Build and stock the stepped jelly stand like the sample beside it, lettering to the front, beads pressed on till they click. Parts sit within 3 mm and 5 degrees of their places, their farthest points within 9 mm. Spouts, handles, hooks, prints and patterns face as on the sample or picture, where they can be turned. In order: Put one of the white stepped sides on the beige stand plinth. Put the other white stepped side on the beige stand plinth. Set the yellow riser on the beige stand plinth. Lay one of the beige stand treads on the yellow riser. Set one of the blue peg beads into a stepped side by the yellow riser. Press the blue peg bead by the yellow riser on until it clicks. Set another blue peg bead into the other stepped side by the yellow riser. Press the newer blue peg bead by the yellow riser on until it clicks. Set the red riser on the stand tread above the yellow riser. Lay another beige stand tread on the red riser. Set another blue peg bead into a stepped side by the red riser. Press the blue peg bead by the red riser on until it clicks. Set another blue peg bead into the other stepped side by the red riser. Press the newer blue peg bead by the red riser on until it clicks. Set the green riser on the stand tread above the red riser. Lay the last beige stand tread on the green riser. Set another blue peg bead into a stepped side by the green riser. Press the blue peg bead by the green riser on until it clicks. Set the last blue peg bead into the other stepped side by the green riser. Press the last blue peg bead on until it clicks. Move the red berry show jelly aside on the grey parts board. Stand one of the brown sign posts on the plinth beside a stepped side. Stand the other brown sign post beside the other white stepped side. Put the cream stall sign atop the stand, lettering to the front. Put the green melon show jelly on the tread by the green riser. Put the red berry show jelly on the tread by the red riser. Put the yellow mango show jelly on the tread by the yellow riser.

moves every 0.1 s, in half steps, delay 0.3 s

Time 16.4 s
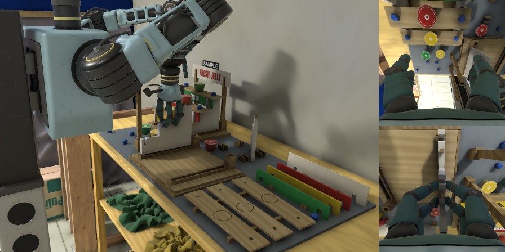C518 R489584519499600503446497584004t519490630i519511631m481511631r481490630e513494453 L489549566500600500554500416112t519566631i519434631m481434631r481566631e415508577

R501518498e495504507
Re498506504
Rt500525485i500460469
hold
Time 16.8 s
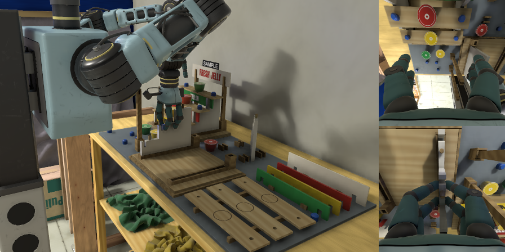C518 R489586519499600503446497584004t519490630i519511631m481511631r481490630e512495454 L489549566500600500555500416112t519566631i519434631m481434631r481566631e415509577

hold
Rt500520490i500468479m500468479r500530481
R499500497t500507497i500488495m500488495r500511495
Rt500499500i500501500m500501500r500499500
R499496497t500497500i500503500m500503500r500497500
R499484497t500495500i500505500m500505500r500495500
R499468497t500483500i500517500m500517500r500483500
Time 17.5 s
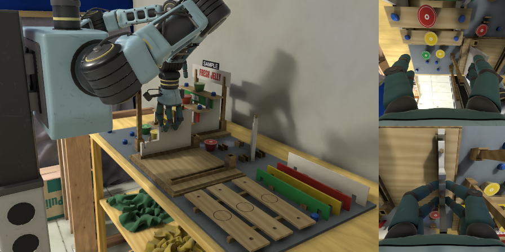C518 R489587519499600503446497584007t519489630i519512631m481512631r481489630e512495454 L489549566500600500554500416112t519566631i519434631m481434631r481566631e415509577

R500438496t500483500
R500416496500498500500t500488500i500512500m500512500r500488500
R503406497t500496500
R511412500500496500500i500501500
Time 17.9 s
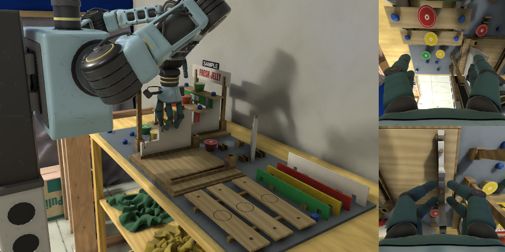C518 R489582519500600503446497584032t519476631i519524631m481524631r481477631e512493453 L489549566500600500555500416112t519566631i519434631m481434631r481566631e415509577

R535428504503490499500
R564446508503484497500
R595464512505474493500
R616476515507468490500
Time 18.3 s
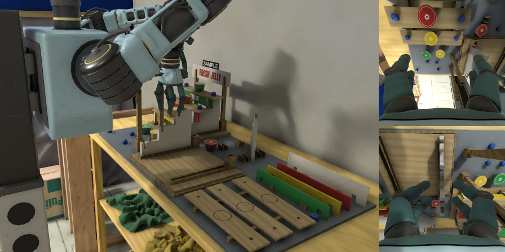C518 R491567519500600503444497583041t519471631i519529631m481529631r481472631e512488448 L489549566500600500555500416112t519566631i519434631m481434631r481566631e415509577

R626484517508460486500
R629488518509456484500
R629492518509452484500
R631494519510452482500
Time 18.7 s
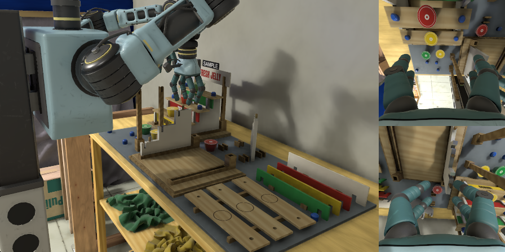C518 R509562522503600507430497572041t519471631i519529631m481529631r481472631e517490444 L489549566500600500555500416112t519566631i519434631m481434631r481566631e415509577

R631496519508452482500
R632496517507452479500
R632500517506454481500
R627504518506458481500
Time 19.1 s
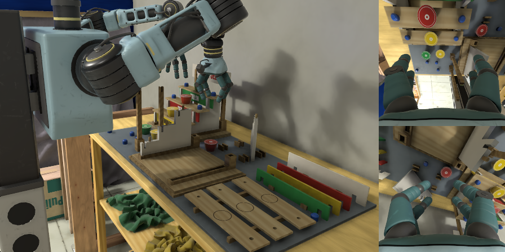C518 R531561526509599514413501549041t519471631i519529631m481529631r481472631e521496443 L489549566500600500555500416112t519566631i519434631m481434631r481566631e415509577

R617514517505466483500
R602522516504474485500
R572530509502482490500
R541532505501490492500
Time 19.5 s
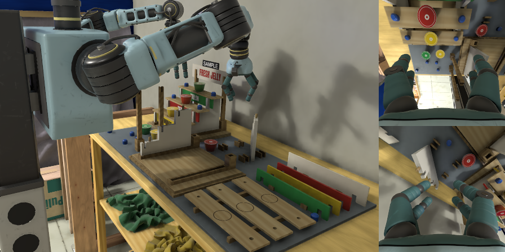C518 R554561530514597519404509526041t519471631i519529631m481529631r481472631e523503446 L489549566500600500555500416112t519566631i519434631m481434631r481566631e415509577

R517524501
hold
hold
R497500497
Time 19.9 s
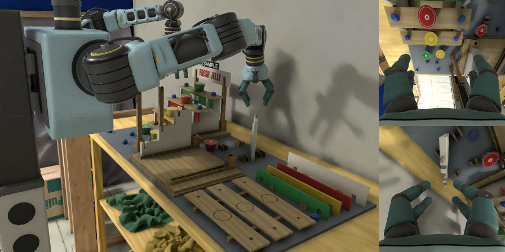C518 R564566532517596521402513518041t519471631i519529631m481529631r481472631e523510449 L489549566500600500555500416112t519566631i519434631m481434631r481566631e415509577

hold
hold
hold
R497512497t500504500i500495500m500495500r500504500
R497528497
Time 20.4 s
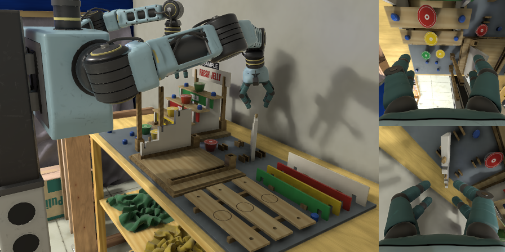C518 R564567532517596522403514518041t519471631i519529631m481529631r481472631e523510449 L489549566500600500555500416112t519566631i519434631m481434631r481566631e415509577

R499556497t500504500i500495500m500495500r500504500
R499576497t500504500i500495500m500495500r500504500
R499592497t500504500i500495500m500495500r500504500
R497594497t500504500i500495500m500495500r500504500
R497578497t500504501i500495500m500495500r500504501
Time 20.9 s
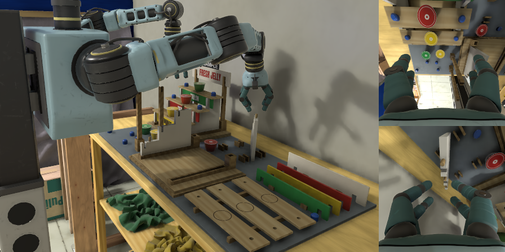C518 R564573532517596522403513518032t519475631i519524631m481524631r481475631e523513450 L489549566500600500555500416112t519566631i519434631m481434631r481566631e415509577

R497556497t500504501i500495500m500495500r500504501
R497530497t500504500i500495500m500495500r500504500
Rt500506500i500495500m500495500r500506500
Rt500506500i500495500m500495500r500506500
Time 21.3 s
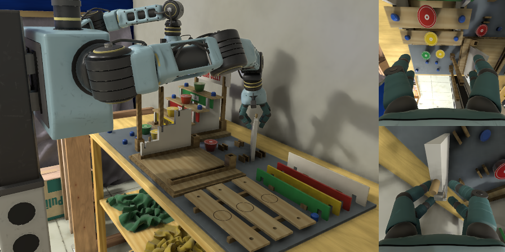C518 R564588532517596521403513518022t519480631i519519631m481519631r481480631e524520451 L489549566500600500555500416112t519566631i519434631m481434631r481566631e415509577

Rt500505500i500495500m500495500r500505500
Rt500505500i500495500m500495500r500506500
Rt500501500i500499500m500495500r500506500
Rt500507497i500491496m500491496r500509496
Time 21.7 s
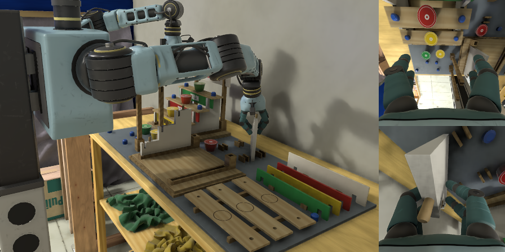C518 R563591532517596522403513518011t519486631i519513631m481513631r481485631e524521451 L489549566500600500555500416112t519566631i519434631m481434631r481566631e415509577

Rt500517491i500474486m500475486r500525486
Rt500527483i500462472m500462472r500537472
Rt500528482i500459468m500460468r500540469
Rt500526484i500460469m500461469
R500494496r500538471
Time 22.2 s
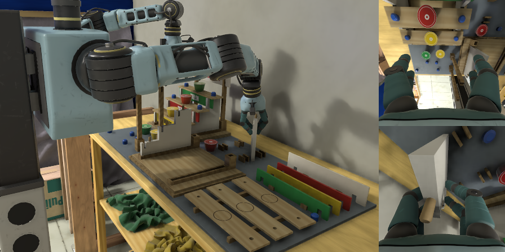C518 R563591532517596522403513518006t519489630i519511631m481511631r481489631e524521451 L489549566500600500555500416112t519566631i519434631m481434631r481566631e415509577

R500484496
R500466496500498500500
R498436495496488498500
R494410489492474499500
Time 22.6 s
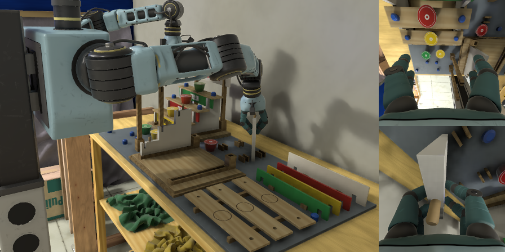C518 R563591532517596522403513518004t519490630i519511631m481510631r481489631e524521451 L489549566500600500555500416112t519566631i519434631m481434631r481566631e415509577

R483390478487456499500
R470386463485442500500e503438473
R455398448482432501500
R447416436482426501500
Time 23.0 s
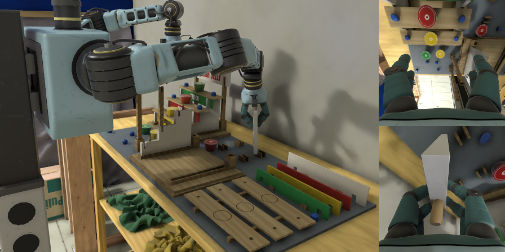C518 R563580531516597521401514509004t519490630i519511631m481510631r481489631e524514449 L489549566500600500554500416112t519566631i519434631m481434631r481566631e415509577

R439440428482424501500
R438458426483424504500
R437474425485424504500
R437484425486424507500
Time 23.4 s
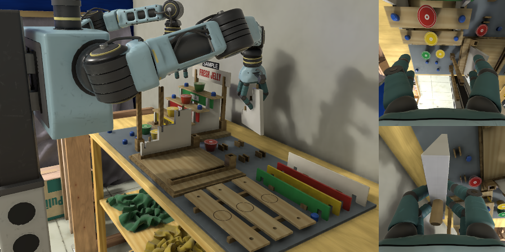C518 R556563523509598516406513470004t519490630i519511631m481510631r481489631e526504440 L489549566500600500555500416112t519566631i519434631m481434631r481566631e415509577

R437488425488424508500
R437492425489424510500
R438492426491422511500
R438494426493422512500
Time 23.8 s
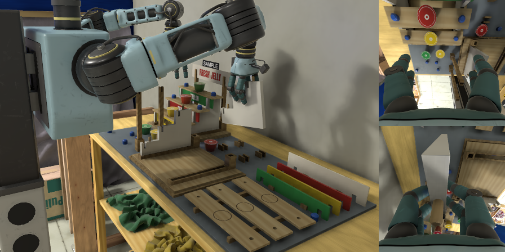C518 R545559510501599510428508431004t519490630i519511631m481510631r481489631e529501428 L489549566500600500555500416112t519566631i519434631m481434631r481566631e415509577

R437496425495422511500
R435502424494424513500e507506449
R433514423496424514500e507512449
R435528424498424514500e508522451
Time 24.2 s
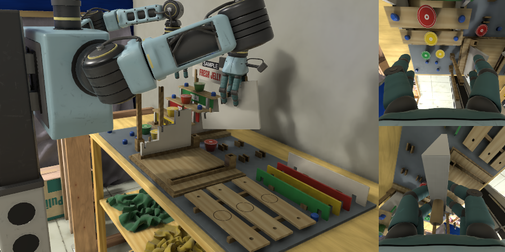C518 R535558498493600504465501406004t519490630i519511631m481510631r481489631e531502418 L489549566500600500555500416112t519566631i519434631m481434631r481566631e415509577

R438552427499424517500e510534452
R444572432501426518500e510542461
R457592449502432516500e512550477
R469598465503444514500e512550492
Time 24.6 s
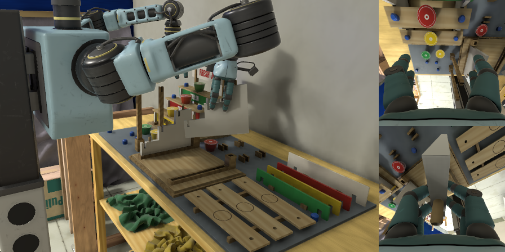C518 R524561485485599498509499400004t519490630i519511631m481510631r481489631e532504409 L489549566500600500555500416112t519566631i519434631m481434631r481566631e415509577

R482584481502460512500e510542502
R491562490501476507500e506528507
R495534496
hold
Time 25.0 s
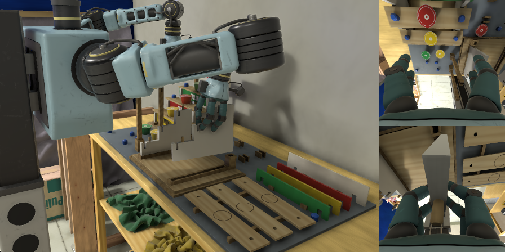C518 R517576477478597492546503411004t519490630i519511631m481510631r481489631e534512406 L489549566500600500554500416112t519566631i519434631m481434631r481566631e415508577

Rt500525485i500460468m500461468
hold
hold
hold
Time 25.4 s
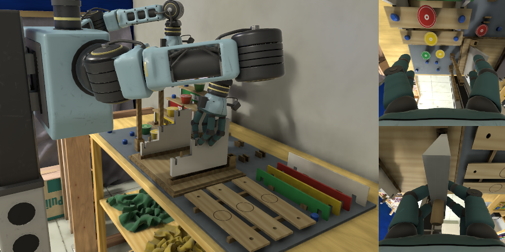C518 R516582476477597491552504415004t519490630i519511631m481510631r481489631e535514406 L489549566500600500555500416112t519566631i519434631m481434631r481566631e415509577

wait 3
R498498499
hold
hold
R499506502502496501500
R500512504502494501500
R500514504502494501500
R499512502
R498512499
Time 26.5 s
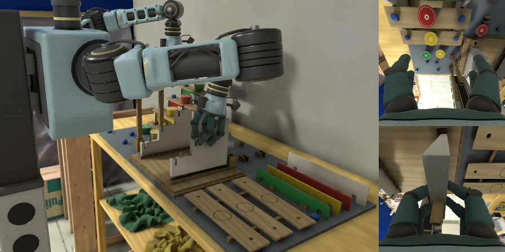C518 R516583477477597491553505415004t519490630i519511631m481510631r481489631e535515407 L489549566500600500555500416112t519566631i519434631m481434631r481566631e415509577

R499516497
R497520497
R497526497
Rt500526484i500461470m500461470r500538471
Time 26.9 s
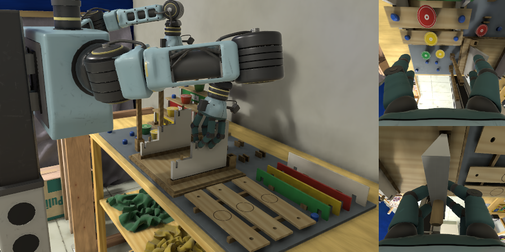C518 R517585478477597491555505416004t519490630i519511631m481510631r481489630e535516408 L489549566500600500554500416112t519566631i519434631m481434631r481566631e415509577

R500526496
hold
hold
hold
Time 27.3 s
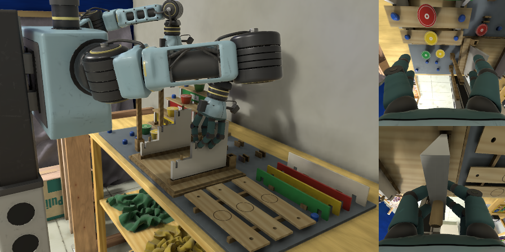C518 R516585478477597491554506416004t519490630i519511630m481510630r481490630e535516408 L489549566500600500554500416112t519566631i519434631m481434631r481566631e415509577

R497514497
R497504497
R497494497
R497486497
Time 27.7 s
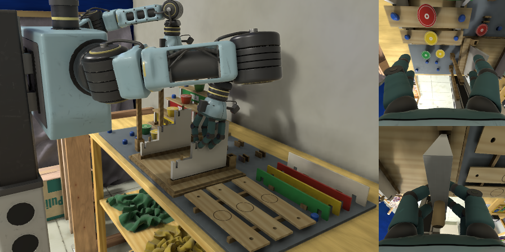C518 R517585477477597491555505416004t519491629i519511630m481510630r481490630e535516408 L489549566500600500554500416112t519566631i519434631m481434631r481566631e415509577

R497484497
hold
hold
hold
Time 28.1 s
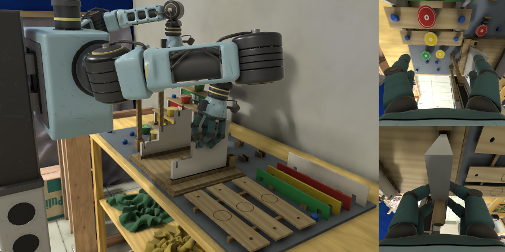C518 R517584477477597491554505416004t519490629i519511631m481510631r481490630e535515407 L489549566500600500555500416112t519566631i519434631m481434631r481566631e415509577

hold
hold
R498498499
hold
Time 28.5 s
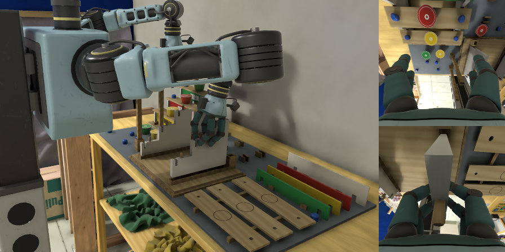C518 R516583477477597491554505416004t519490629i519511631m481510631r481490630e535515407 L489549566500600500555500416112t519566631i519434631m481434631r481566631e415509577

hold
R499502497499500497500
R501506498497500497500
R499510497
R498510499
R498514499
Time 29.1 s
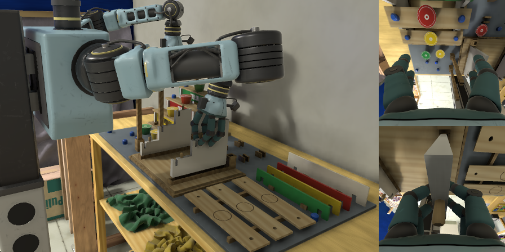C518 R517583477478597490555504416004t519490629i519511631m481510631r481490630e535515407 L489549566500600500555500416112t519566631i519434631m481434631r481566631e415509577

R498516499
R497520497
R499520497
R501520498
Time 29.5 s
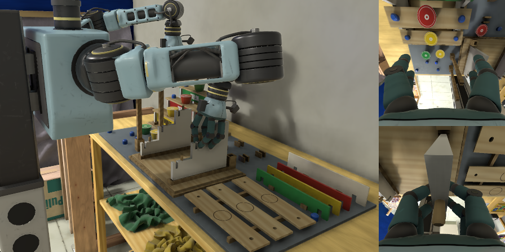C518 R516585477478597490555503416004t519491629i519511631m481510631r481490630e535516408 L489549566500600500554500416112t519566631i519434631m481434631r481566631e415509577

hold
hold
hold
R499502497t500514493i500477488m500477488r500522488
